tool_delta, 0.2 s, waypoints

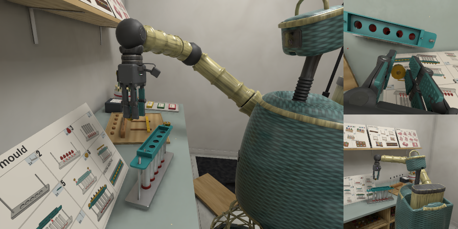R -104 208 562, 7 99 -11, -34 -8 -94, 29. Base. Camera 474, 3 35 94, 100 -8 0

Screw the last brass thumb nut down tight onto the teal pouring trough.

R537540505500502493494 B500500500
